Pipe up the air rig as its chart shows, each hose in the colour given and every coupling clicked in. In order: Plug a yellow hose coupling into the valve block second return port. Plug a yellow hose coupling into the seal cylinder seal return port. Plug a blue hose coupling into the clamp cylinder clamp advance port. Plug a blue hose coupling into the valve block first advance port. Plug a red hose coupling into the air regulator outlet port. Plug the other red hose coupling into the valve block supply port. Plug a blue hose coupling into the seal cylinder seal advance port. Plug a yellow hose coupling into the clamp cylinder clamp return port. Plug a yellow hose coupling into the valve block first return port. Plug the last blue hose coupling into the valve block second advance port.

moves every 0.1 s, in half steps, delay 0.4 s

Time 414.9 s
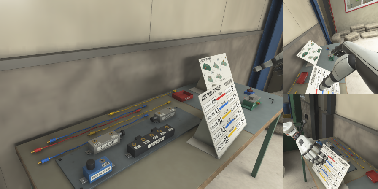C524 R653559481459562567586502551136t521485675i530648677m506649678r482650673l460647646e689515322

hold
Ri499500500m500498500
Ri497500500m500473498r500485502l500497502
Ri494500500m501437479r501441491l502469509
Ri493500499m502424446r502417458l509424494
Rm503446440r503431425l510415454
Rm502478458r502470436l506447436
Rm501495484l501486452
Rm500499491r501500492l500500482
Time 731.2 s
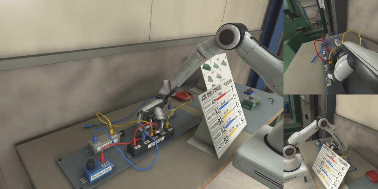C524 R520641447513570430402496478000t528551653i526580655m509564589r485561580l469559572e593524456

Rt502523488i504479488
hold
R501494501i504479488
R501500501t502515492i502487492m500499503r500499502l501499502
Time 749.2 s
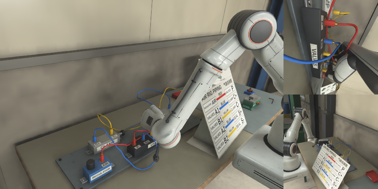C524 R531634460549548573420491560000t525550654i527578656m508557591r486558583l470558575e580511399

hold
hold
R504508501502500504500
R506512503500500508500
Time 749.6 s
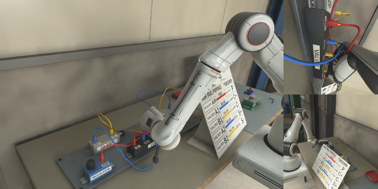C524 R531635460549549573420491560000t524550654i527578656m508557591r486558583l470558575e579513399

R504510504499500507500
hold
hold
hold
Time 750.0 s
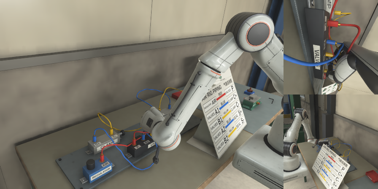C524 R531636460548550573420489560000t524550654i527578656m508557591r486558583l470558575e579513399

hold
hold
R503510503503500503500
R503514503506500505500
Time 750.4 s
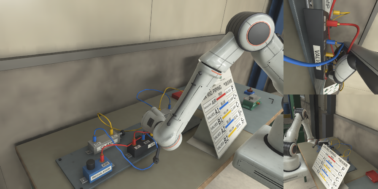C524 R531637460546551572421487560000t523550654i527578656m508557591r486558583l470558575e579512399

R504516504507500507500
R503516506506500508500
R505516507503500508500
R505518507500500506500
R502514507504500498500
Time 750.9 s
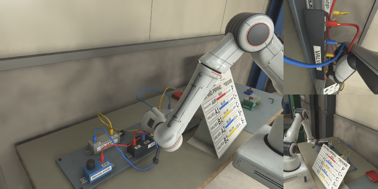C524 R531637460545552573421485559000t522550654i527578656m508557591r486558583l470558575e578513399

R500514506507500493500
hold
R502512507503500500500
hold
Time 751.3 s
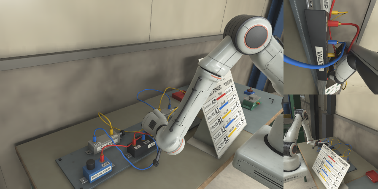C524 R531639460542553574422479559000t519550654i527578656m508557591r486558583l470558575e577514398

hold
hold
hold
R503504506501500496500
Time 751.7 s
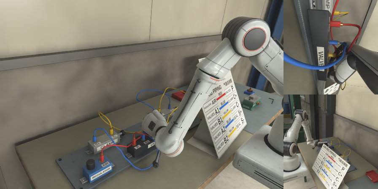C524 R531639460543551575422479559000t519550654i527578656m508557591r486558583l470558575e576516398

R502498504500500489500
R502494504499502486500
R501490501500502489500
hold
R501492501500500497500
hold
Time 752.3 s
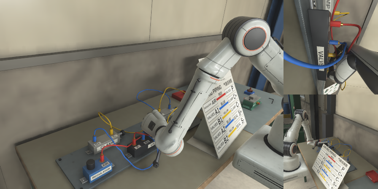C524 R531639460544550575421482559000t520550654i527578656m508557591r486558583l470558575e576516398

hold
hold
R500502503504502504500
R500508503507502507500
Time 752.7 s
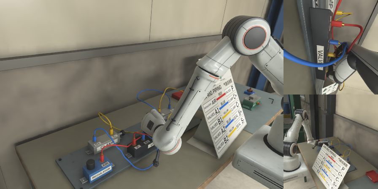C524 R531638460547548574420487559000t523550654i527578656m508557591r486558583l470558575e577515398

R500512503509500508500
R499514504507500510500
R500516506505500507500
R502518507502500504500
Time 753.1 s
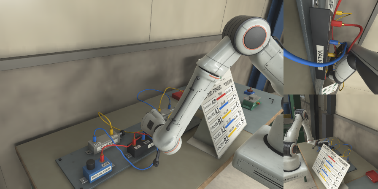C524 R531638460546548574421485559000t522550654i527578656m508557591r486558583l470558575e577515398

R502516507503500500500
R502516507503500494500
hold
R502514507
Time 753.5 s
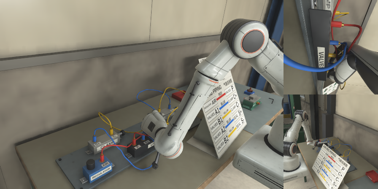C524 R531639460543549576422478559000t519550654i527578656m508557591r486558583l470558575e575517397

hold
hold
R500506506501500493500
R500500506498500490500
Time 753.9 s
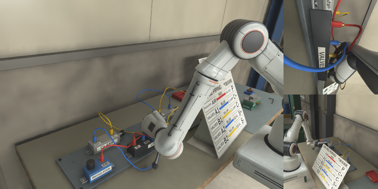C524 R531639460543549576422478559000t518550653i527578656m508557591r486558583l470558575e575518397

R500496506498502490500
R500492503498502490500
hold
hold
hold
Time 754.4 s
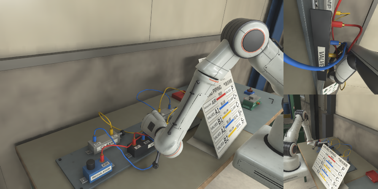C524 R531639460544549575421481559000t519550654i527578656m508557591r486558583l470558575e576517398

hold
R500500503t504498500i498509500m501503513r500499507l500498506
R500504503t505491502i497517500
R500506503t505486503i496522500
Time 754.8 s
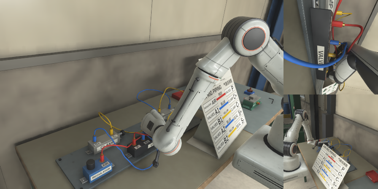C524 R531639460546548574421485559000t521550654i527577656m508557591r486558583l470558575e576516398

R501506501t502487502i496517499r500500503l500500502
R504502501t501493501i499504500m500502502r500500503l501500503
R506498500t501496499i500496500m500502502r500500503
Rt501499499i501493501
R503498500
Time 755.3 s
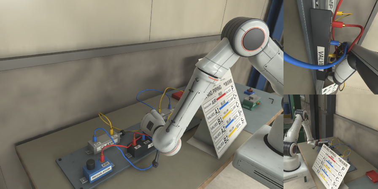C524 R531639461546548575421485559012t525543655i524593656m509560603r486557590l469556581e576516398

R498486496t499503500
R497470492t499503500
R495452487
R495438487
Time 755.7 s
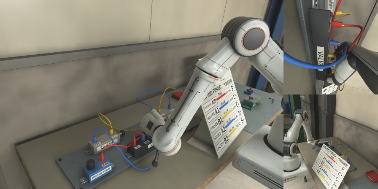C524 R531638461546548574421485559021t525536655i524596656m509562605r486557593l470556584e576516398

R495428487
R497422486
R495412482
R495404476
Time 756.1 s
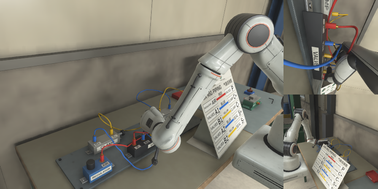C524 R530633459547548575421485559017t524539655i524594657m509562605r486557593l470556584e579512397

R495398473
R495404473
R495420479
R497442486
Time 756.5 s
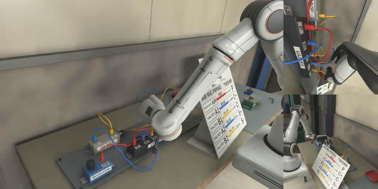C524 R528616456546548575421485559017t524539655i524594657m509562605r486557593l470556584e588503397

R498468493
hold
hold
hold
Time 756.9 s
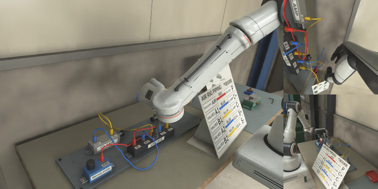C524 R527596450546548574421485559017t524539655i524594657m509562605r486557593l470556584e599495396

hold
R503498500
R503484500
R503462500499500501500
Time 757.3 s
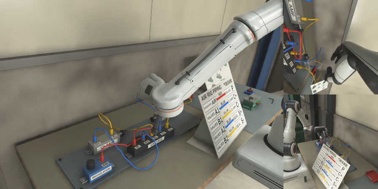C524 R526592449547548574421485559017t524539655i524594657m509562605r486557593l470556584e601494396

R501440484492496500500
R501428457482492499500
R499432434473490500500
R498444419467488500500
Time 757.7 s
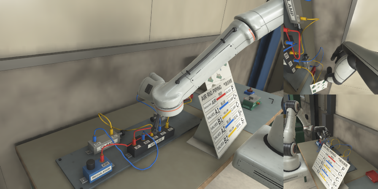C524 R526590449547547574421485559017t524539655i524594657m509562605r486557593l470556584e602493396

R498462425470490500500
R500474443477492501500
R500486467486494501500
R502494486492498500500
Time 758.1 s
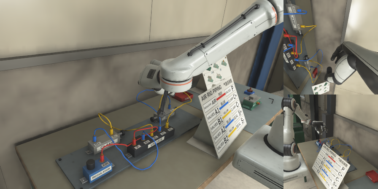C524 R525576436541560568416496555017t524539655i524594657m509562605r486557593l470556584e617486396

hold
R501500501
hold
hold
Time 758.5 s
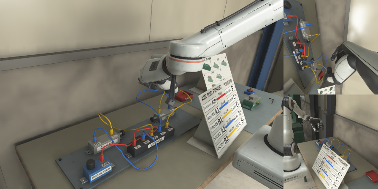C524 R525573427538567563414501551017t524539655i524594657m509562605r486557593l470556584e623484397

hold
R503500503
hold
hold
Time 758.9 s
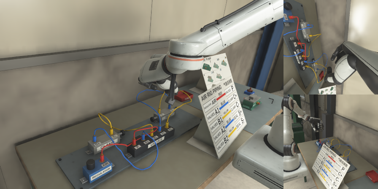C524 R525573427538568563414502551017t524539655i524594657m509562605r486557593l470556584e623484397

hold
hold
hold
hold
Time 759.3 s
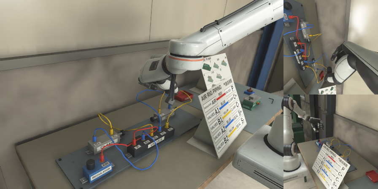C524 R525573427539568563414502551017t524539655i524594657m509562605r486557593l470556584e623484397

hold
hold
hold
hold
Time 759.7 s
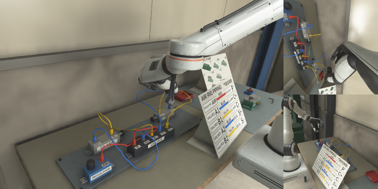C524 R525573427539568563414502551017t524539655i524594657m509562605r486557593l470556584e623484397

done
